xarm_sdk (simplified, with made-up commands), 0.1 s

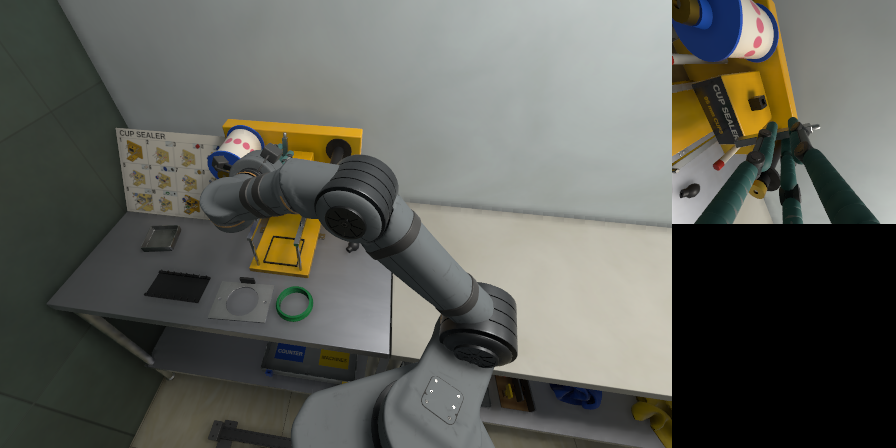R 671 113 368, 87 -38 -30, 44 35 83, 20. Base. Head -15 47. Camera 17 148 801, 66 -17 -73, -26 -97 0
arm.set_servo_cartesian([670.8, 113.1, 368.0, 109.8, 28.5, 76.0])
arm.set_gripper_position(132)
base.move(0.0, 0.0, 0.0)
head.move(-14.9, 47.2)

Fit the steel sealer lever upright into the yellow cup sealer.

arm.set_servo_cartesian([714.7, 110.8, 392.0, 98.3, 29.7, 70.4])
arm.set_gripper_position(0)
base.move(-0.1, -0.2, 0.0)
